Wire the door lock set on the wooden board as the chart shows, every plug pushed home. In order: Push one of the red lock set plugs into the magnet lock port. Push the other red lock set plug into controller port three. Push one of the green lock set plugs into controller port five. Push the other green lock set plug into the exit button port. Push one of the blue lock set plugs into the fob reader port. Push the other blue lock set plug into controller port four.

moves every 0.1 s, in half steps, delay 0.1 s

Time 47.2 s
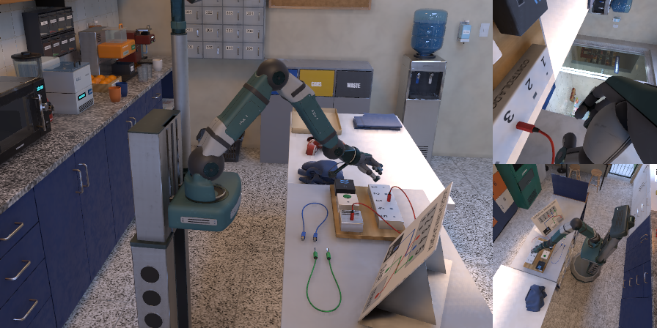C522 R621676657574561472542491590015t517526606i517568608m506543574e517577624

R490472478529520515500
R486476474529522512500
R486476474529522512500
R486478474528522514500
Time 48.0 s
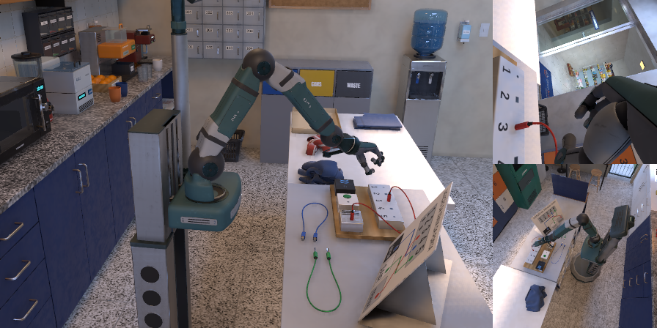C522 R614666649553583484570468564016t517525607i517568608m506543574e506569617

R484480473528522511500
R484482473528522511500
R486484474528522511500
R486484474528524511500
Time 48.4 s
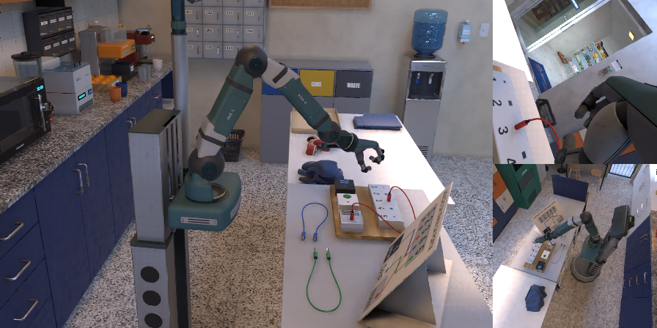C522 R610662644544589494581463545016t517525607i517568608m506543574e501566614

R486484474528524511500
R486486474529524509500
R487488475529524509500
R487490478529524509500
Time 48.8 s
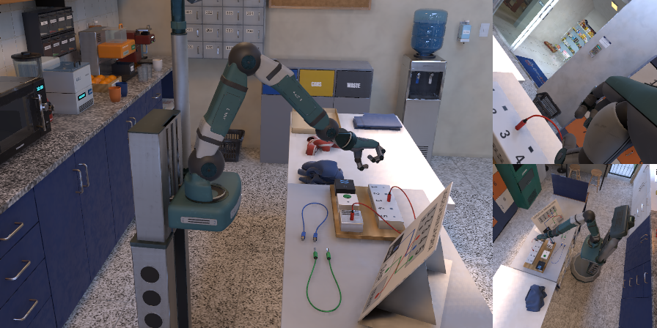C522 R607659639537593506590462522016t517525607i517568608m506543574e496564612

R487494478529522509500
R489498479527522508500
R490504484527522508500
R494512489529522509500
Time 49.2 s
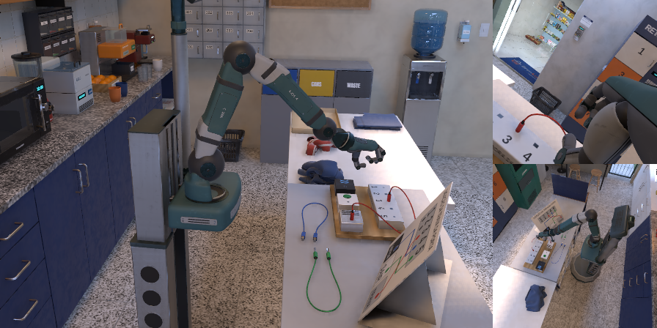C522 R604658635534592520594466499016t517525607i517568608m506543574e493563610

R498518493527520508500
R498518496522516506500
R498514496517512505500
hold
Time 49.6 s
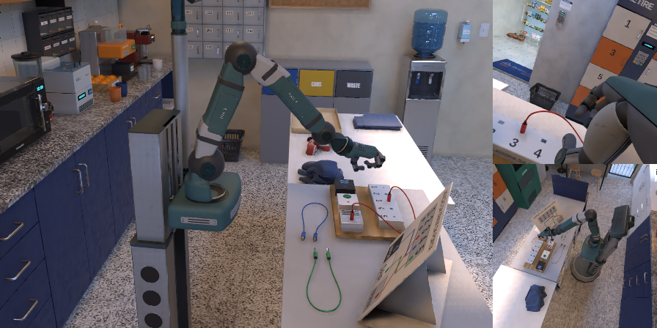C522 R603661634532589532594473479016t517525607i517568608m506543574e494563610

hold
R500500500500500500500
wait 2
B499500503
B499500508
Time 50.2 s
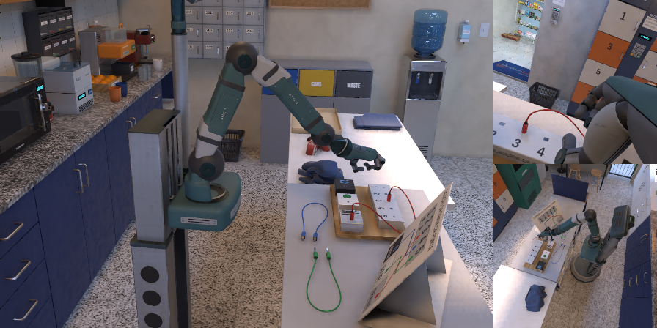C522 R603661634532588535594475475016t517525607i517568608m506543574e495563610

B498500516
B496500523
R500500503 B495500529
B494500535
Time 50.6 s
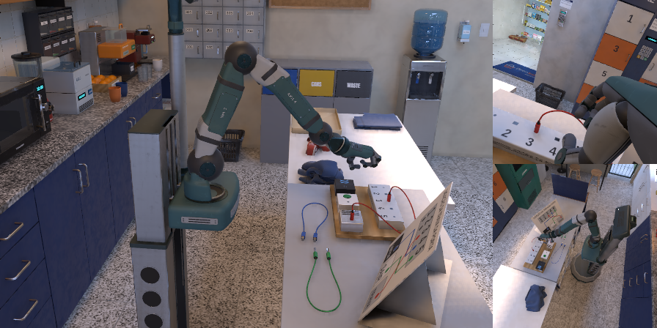C522 R600661642530588537595475480016t517525607i517568608m506543574e494563612

B493500541
B492500547
B491500553
B490499558
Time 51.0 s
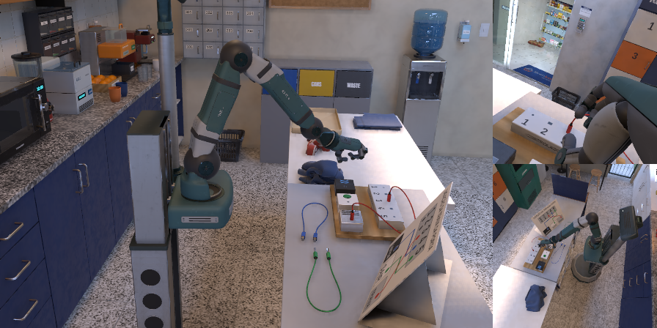C522 R592661661526588540597475492016t517525607i517568608m506543574e490564617

R499500502 B489499563
R499500502500500500500 B488499567
B488499571
B487499575
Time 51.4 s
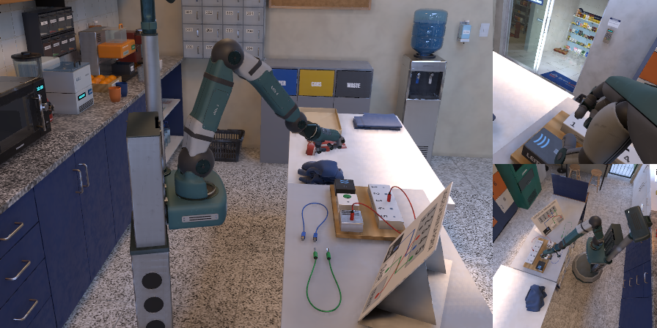C522 R575662686518588544596476510016t517525607i517568608m506543574e484564623

B487499579
B486499582
B486499584
B485499585
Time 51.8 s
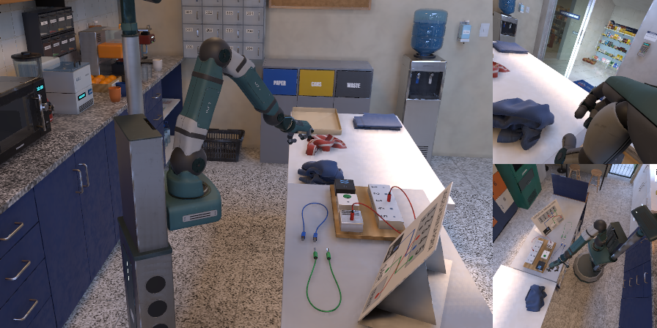C522 R548662712507588547592476532016t517525607i517568608m506543574e474564630

R497500500 B485499587
B485499589
B485499589
B485499589
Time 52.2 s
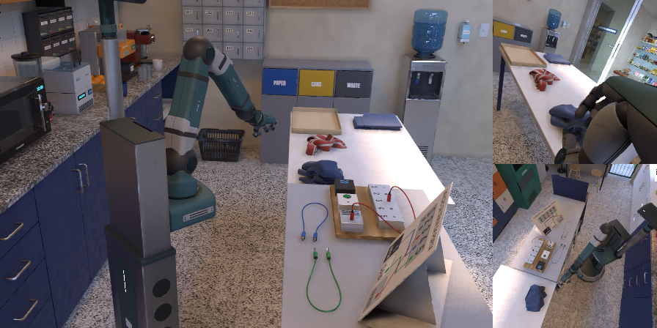C522 R512662733495588547580476554016t517525607i517568608m506543574e461564635

B485499588
R500498500 B485499588
B485499587
B485499585
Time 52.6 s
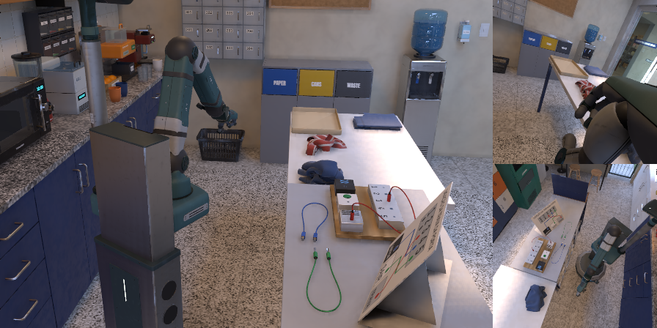C522 R472661744483588544564476573016t517525607i517568608m506543574e448564636

B486499581
B487499578
B487499575
R500500500 B488499571
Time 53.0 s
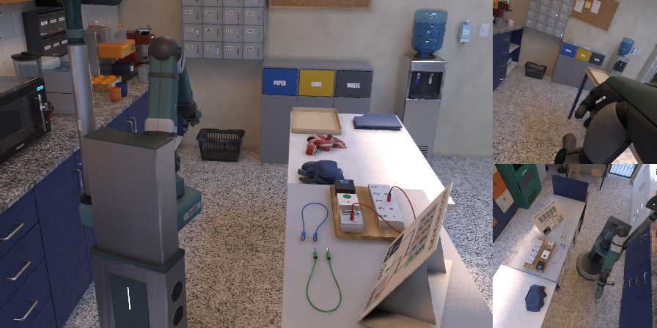C522 R434661745473588539545476586016t517525607i517568608m506543574e435563634

B488499567
B489499562
B490499556
R501500498 B492499551
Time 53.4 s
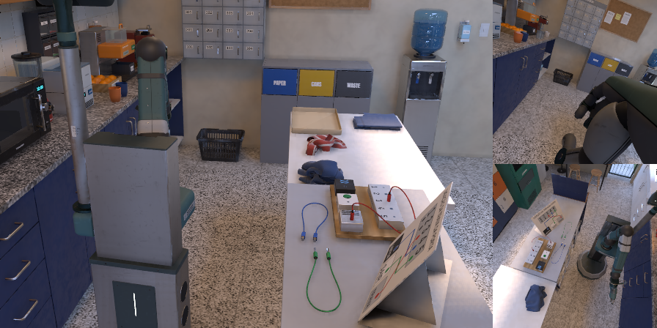C522 R403661739466588533528476593016t517525607i517568608m506543574e425563630

B492499546
R502500501 B493499540
B494499534
B495499528
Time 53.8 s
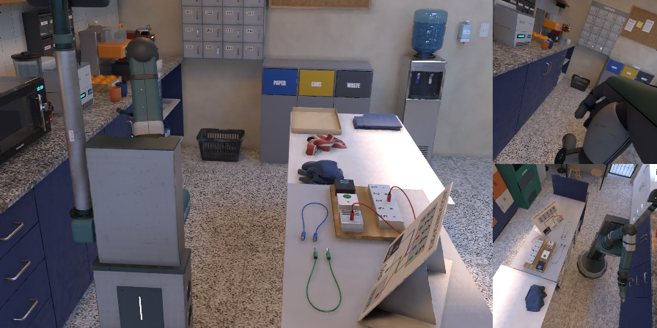C522 R384661731462588529516475596016t517525607i517568608m506543574e419563627

B496499521
B498499515
R503500500 B499500508
B498500501
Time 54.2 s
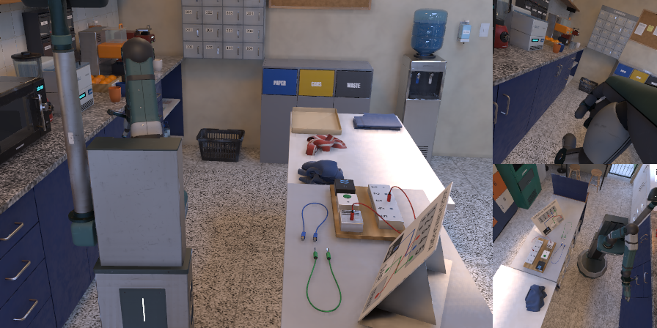C522 R375661727461588527510475596016t517525607i517568608m506543574e416564625

B492500491
B482500478
R501498498 B472500464
B462501450
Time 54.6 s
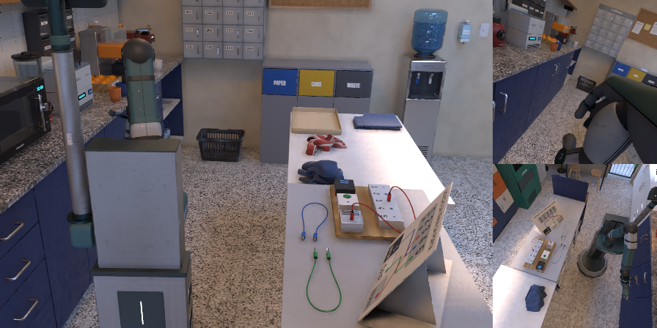C522 R380662724462588528514476596016t517525607i517568608m506543574e417563621

R503498500 B454502439
B447503431
R501498496 B442504426
R501500498500500500500 B438505421
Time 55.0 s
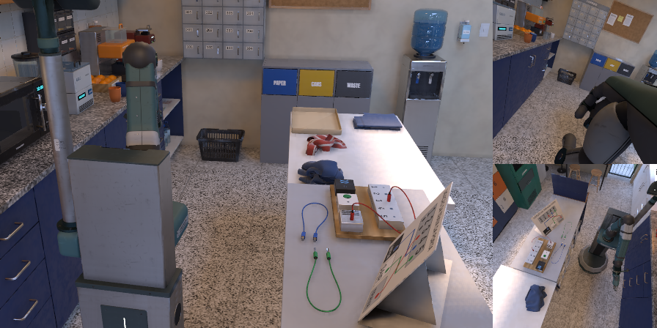C522 R404661710467588534530475592016t517525607i517568608m506543574e422564604

B434505418
B433505418
B434505419
B437505421
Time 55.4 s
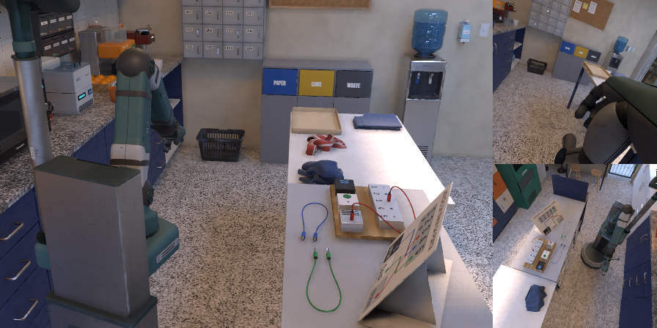C522 R432661684476588541551475583016t517525607i517568608m506543574e424564577

B440505427
B446504435
R500500500 B453503445
B462503455
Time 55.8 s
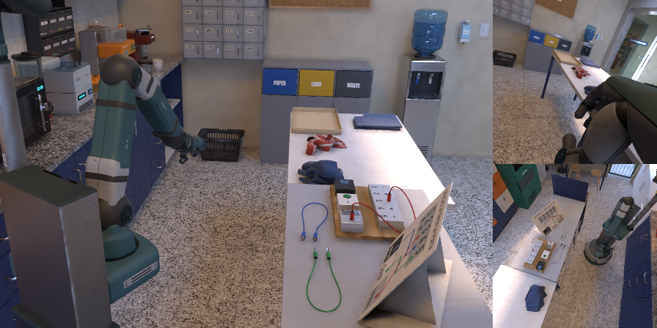C522 R450661656485588545567475570016t517525607i517568608m506543574e421564552

R500502503 B471502465
B480502478
B491501491
R499500502 B502501492
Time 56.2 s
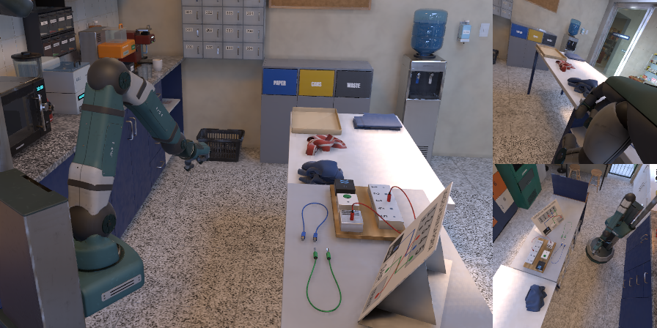C522 R456661642489588546573475564016t517525607i517568608m506543574e417564540

B515501481
R503502503 B526500462
R506502502 B537499444
B544498431
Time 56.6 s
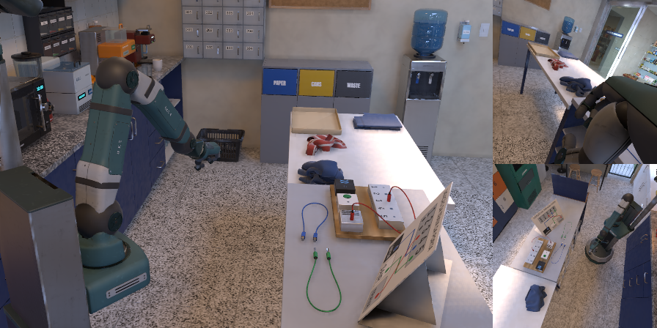C522 R465661643491588547575475561016t517525607i517568608m506543574e422563542

R503500500 B549497426
R501500498 B550497424
B549497427
B545497432
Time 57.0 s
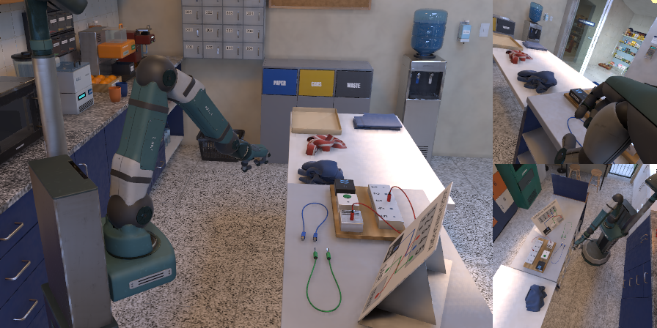C522 R512662639502588547587476543016t517525607i517568608m506543574e443563549

B538498443
B528499458
R496498499 B516499475
hold
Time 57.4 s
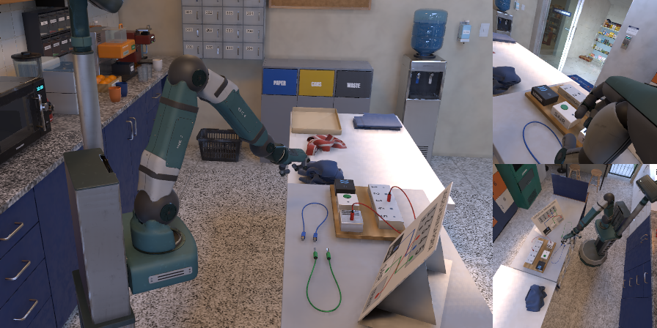C522 R541662631508588547592476529016t517525607i517568608m506543574e461563552

R496498499
R497498500
hold
hold
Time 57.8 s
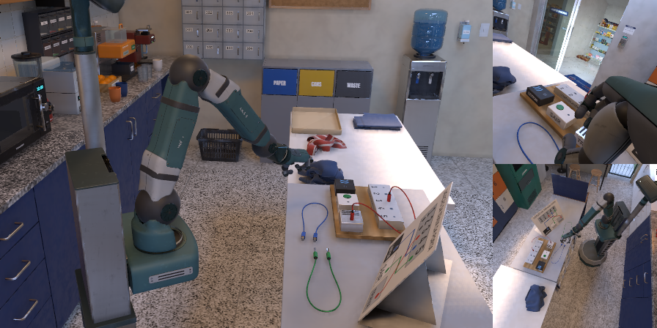C522 R541661630509588547593476529016t517525607i517568608m506543574e463563552

hold
hold
hold
hold
R505520476505508504500
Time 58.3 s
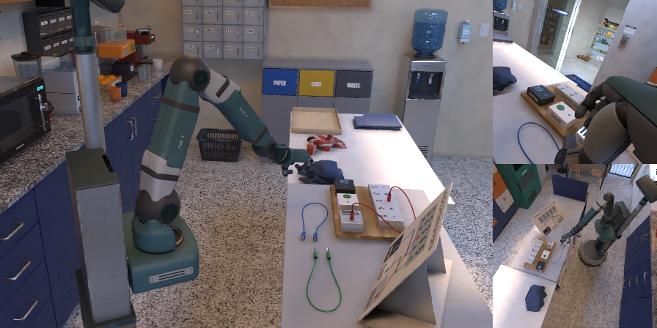C522 R541662631509588547593476529016t517525607i517568608m506543574e463563552

R514542451509518508500
R518560431514526512500
R522570421515530513500
R524574415516532512500
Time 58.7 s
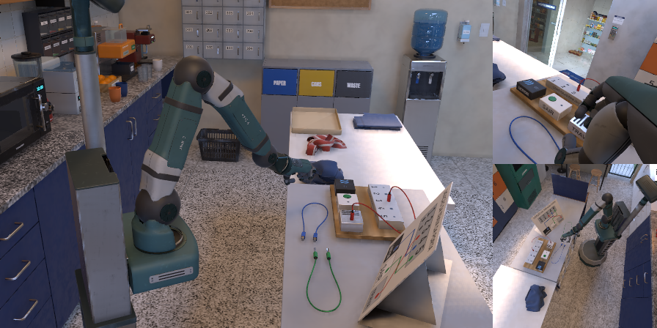C522 R543669622510586551596479517016t517525607i517568608m506543574e466565553

R524576412516534512500
R524574412518534510500
R523574413518534510500
R522570418516532509500
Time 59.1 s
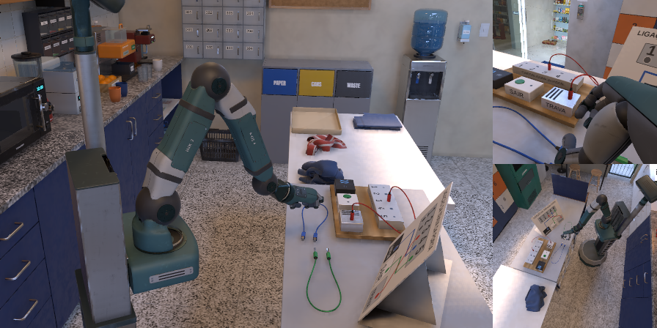C522 R548684605516580558599487491016t517525607i517568608m506543574e477569554

R522566421516530509500
R520558432515528508500
R516550442512522505500
R512544452509518502500
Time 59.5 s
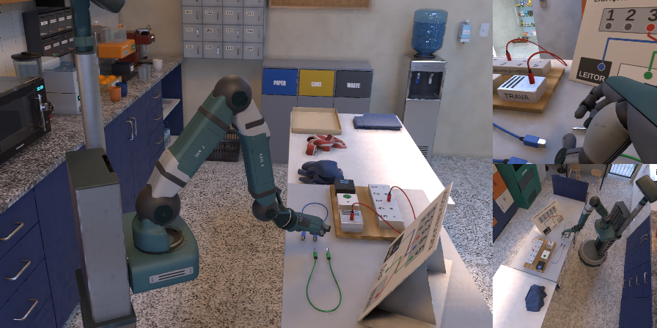C522 R552698590524574563595496469016t517525607i517568608m506543574e491577555

R510536461507516504500
R507522474
hold
hold
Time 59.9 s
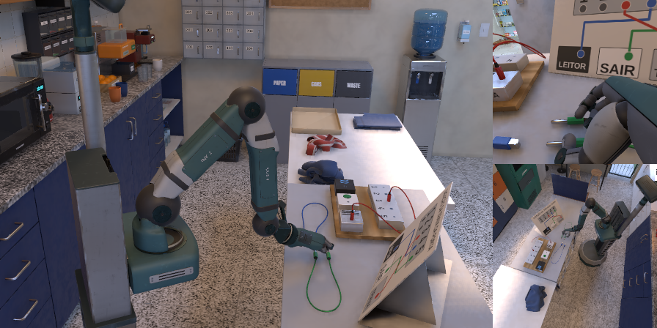C522 R555705583529571565591500459016t517525607i517568608m506543574e498583554

hold
hold
hold
R500512500496498502500
R502524501490494505500
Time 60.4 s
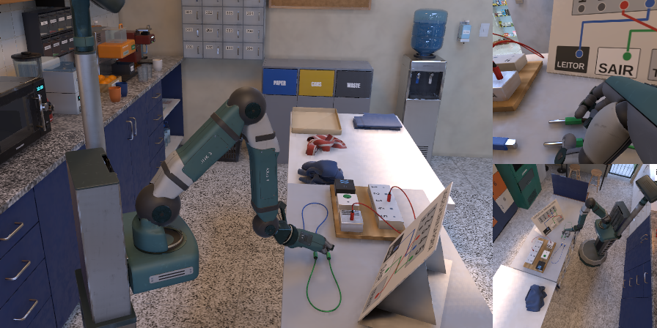C522 R555705582529571564591500459016t517525607i517568608m506543574e499583553

R503530500489494504500
R501530498492494503500
R500528497
R500524500497498500500
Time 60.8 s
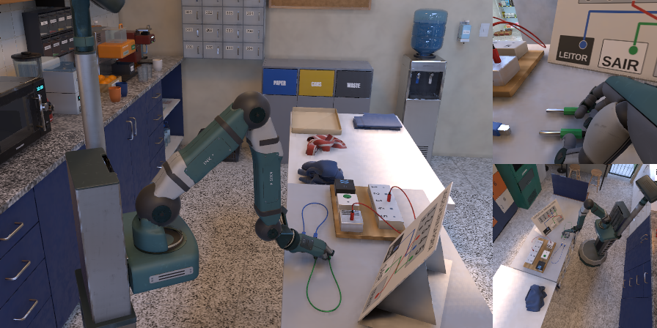C522 R555712582524576560593500463016t517525607i517568608m506543574e501586554

R500514500
R498506499499500502500
hold
Rt500505500i500495500
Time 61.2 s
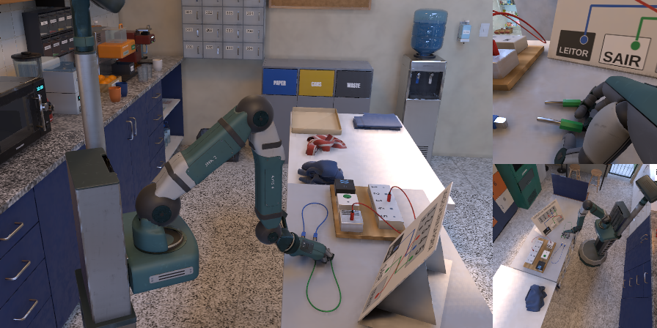C522 R555714582524577560593500463016t517525607i518568608m506543574e503589555

hold
Ri500495500
Rt500502500i500495500
Rt500502500i500495500
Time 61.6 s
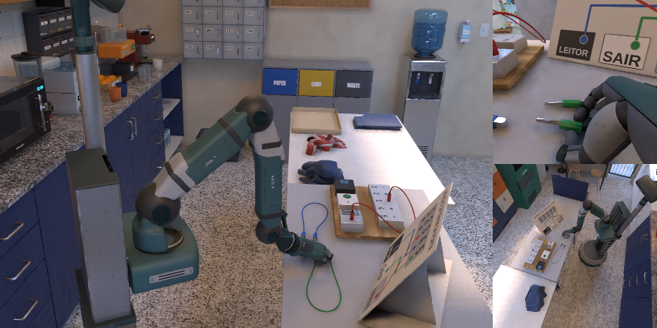C522 R555714582524577560593500463009t517530607i518563608m506543574e503589555

Rt500502500i500495500
Rt500503500i500495500
Rt500503500i500495500
Rt500500499i500499499
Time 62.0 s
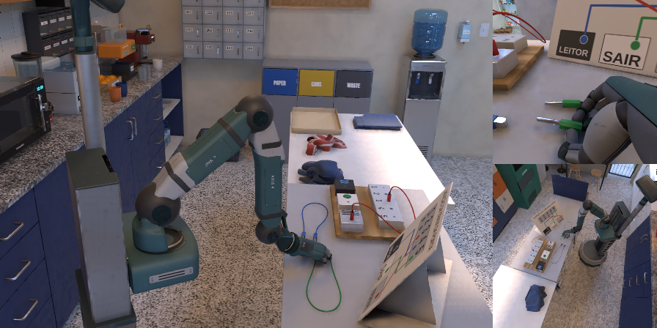C522 R555714582524577560593500463004t517532607i518558609m506543574e503589555

Rt501501499i501498499m500500499
Ri501497499m500500498
R502502501497498500500m500500497
R502504501495496503500i500497499
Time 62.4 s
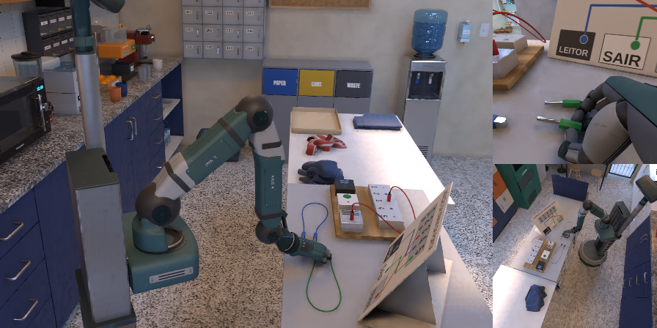C522 R555714582524577560593500463003t518533607i519557609m506543572e503589555

R500504500495496503500
hold
hold
Rt499504498i500496498
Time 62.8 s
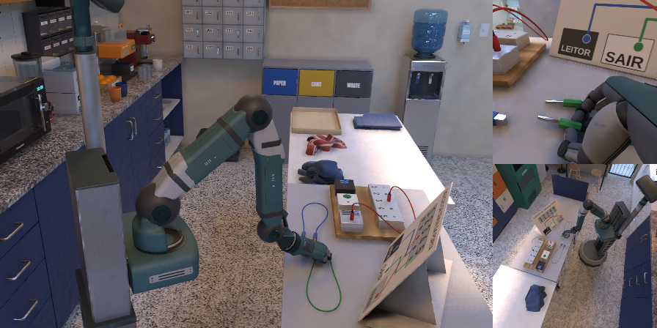C522 R555714582522579558594500465003t519533607i519557608m506543571e503588555

R500502500t500509495i502491495m500500499
R500494500t501516491i503485491m500500497
R500484500t502520489i504482488
R500472503497496497500t502518490i503484489m500500497
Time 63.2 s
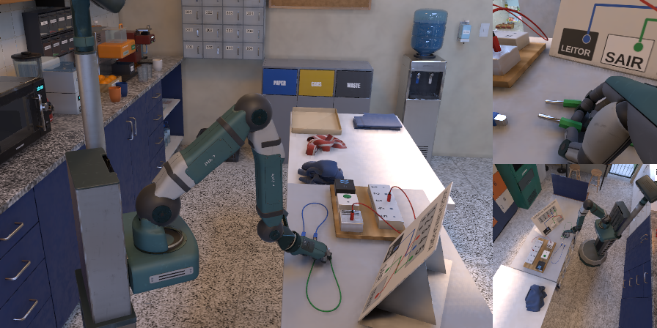C522 R555714582521579558594500465001t518534606i519555607m506543569e502588555

R503462503493492496500t501514493i502487493m500500497
R505448504487488494500t500510495i501491496m500500497
R508432507482482490500t500509495m500500497
R509418511478478486500i502491495
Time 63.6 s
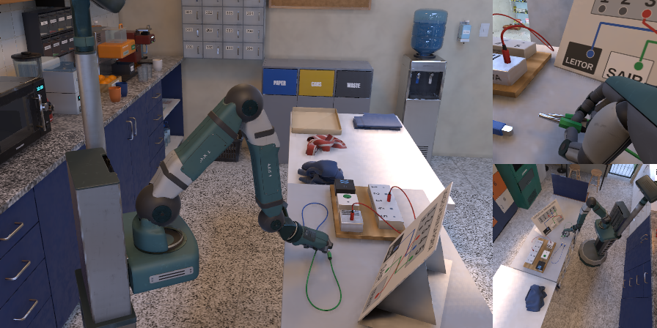C522 R556705583521582553596494472001t518534607i519556608m506544565e497581553

R511412512475476486500m500501498
R511412512474476488500
R512414513475476486500
R515420516475476486500
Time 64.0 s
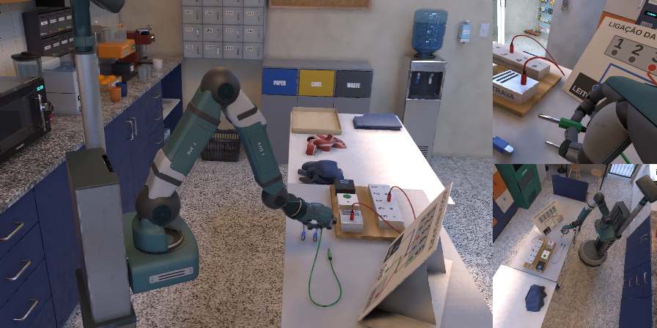C522 R558687584521588541598481491002t518534607i519556608m506544563e482570548

R520428520475476486500
R526442525475476486500
R530452529475476486500
R535462533476474485500
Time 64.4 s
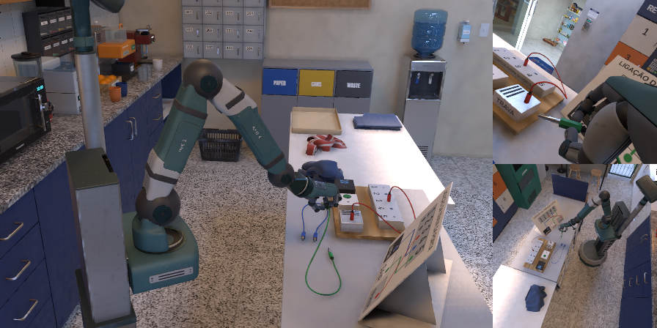C522 R563673588525593529595471512002t518534607i519556608m506544563e472565546

R538472539475474483500
R544484544476474485500
R550492546476476485500
R553496546476476485500
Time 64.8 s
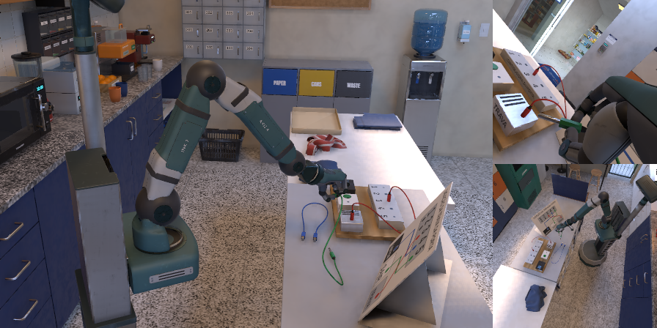C522 R571668596531594516587465535002t518534607i519556608m506544563e474566548

R555498546476476482500t501511494i502489493m500501500
R558498546476478482500t501513493i502487492
R561500543476478482500t502515492i503486491
R561500540473478482500t502517490i504484489
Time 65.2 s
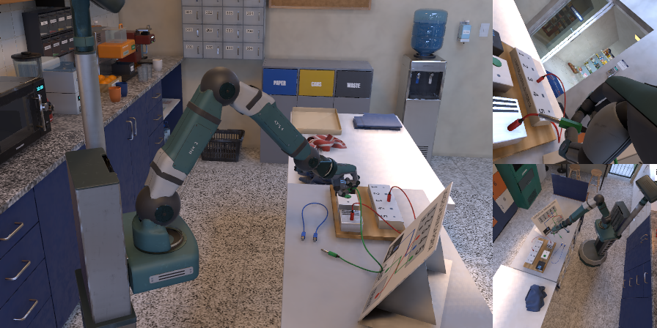C522 R584667605540591505575464555002t518534607i519555608m506545563e482571553

R563500537475478480500t502519489i503483488
R566500537475480480500t502520488i504482487
R569500534475480480500
R570498532475482480500
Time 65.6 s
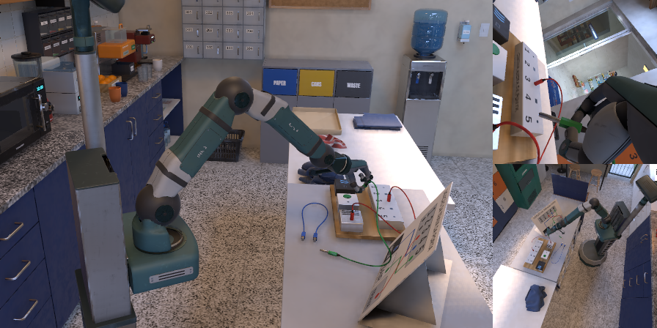C522 R598667612552585495561467572001t518534606i519555607m506545563e490578558

R569498531475482480500
R569502531473482479500
R569506531473482479500
R563512528475484480500
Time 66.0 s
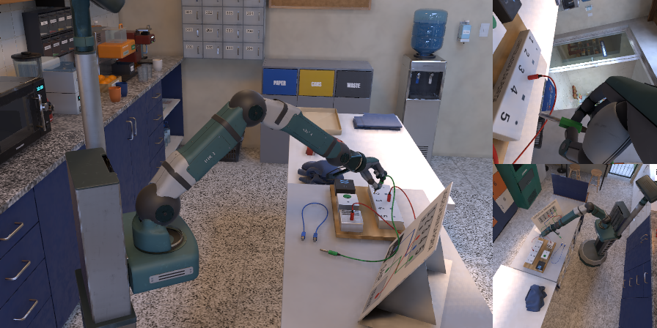C522 R613667618564575487546475585001t518534606i519555607m506545563e499587563

R557516526476484482500
R545522521479486484500
R536526516483488486500
R526534512486490488500
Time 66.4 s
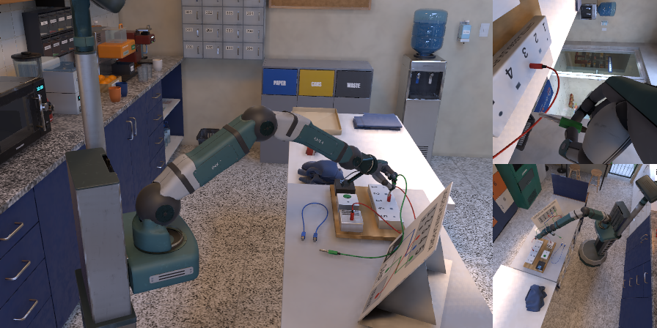C522 R625671623574564482535486593001t518534606i519555607m506545563e507599567

R519540509488492489500
R510544506489494491500t502516491i503485490m500500499
R506546502491494492500t501512494i502489493
R503544503492494493500t501509496i501491495
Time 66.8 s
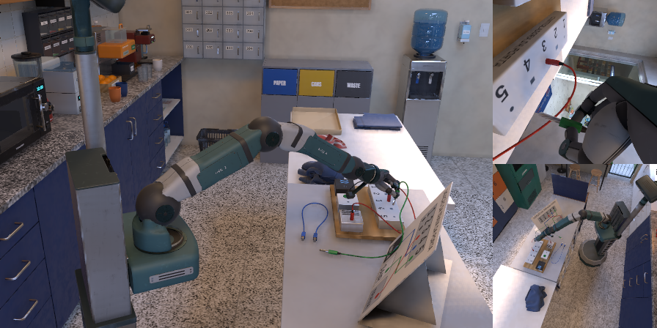C522 R629679624580557481529492595002t518534606i519555607m506545562e511607570

R503542503492496493500
R503526503i502491495
hold
R500500500500500500500
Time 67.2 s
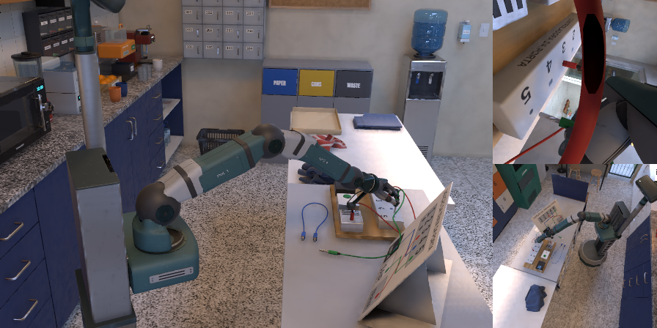C522 R630685625582554480526495596002t518534607i519556608m506545562e512613571

hold
hold
R497504500500498494500
R494508500499496486500
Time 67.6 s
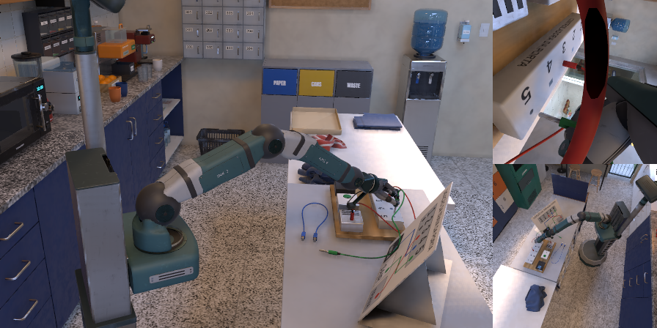C522 R630686625582554480526495596002t518534607i519556608m506545562e513613571

R494512500499496486500
R497512500499498492500
R500510500
R501510498
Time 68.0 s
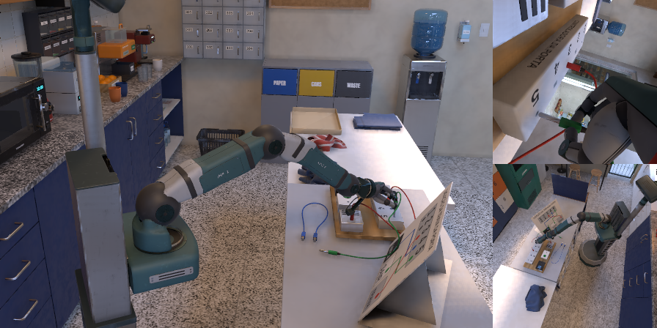C522 R629688625587547482524493597002t518534607i519556608m506545562e513614571

R501510498
R500510500
R500506500
hold
